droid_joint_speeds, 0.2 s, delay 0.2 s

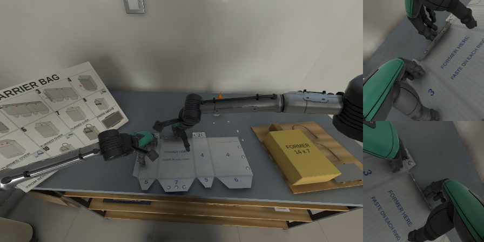R joints 102 26 -108 98 65 -59 55, 511 -3 40, -16 -15 -98, 88 43 -21, 84, tips 15 -3 124, 21 96 125, 4 97 125, -13 97 121, -27 94 107. L joints 57 58 -70 124 31 -62 54, 470 128 15, 2 0 -100, -95 30 -2, 81, tips 15 3 124, 21 -94 126, 4 -92 125, -12 -95 121, -27 -96 107. Torso joints 194. Base. Head 0 34. Camera 168 -1 492, 71 0 -70, 0 -100 0

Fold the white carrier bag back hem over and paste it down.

[-0.24, 0.47, -0.08, 0.52, -0.98, 0.50, 0.63, 0.13, 0.000, 0.000, 0.000, 0.000, 0.000, 0.000, 0.000, 0.000, 0.000, 0.000, 0.000, 0.000, 0.000, 0.000, 0.000, 0.00, 0.00, 0.00, 0.00, 0.00, -0.01, 0.00, 0.18, 0.000, 0.000, 0.000, 0.000, 0.000, 0.000, 0.000, 0.000, 0.000, 0.000, 0.000, 0.000, 0.000, 0.000, 0.000, 0.000, 0.000, 0.000, 0.00, 0.00, 0.00]
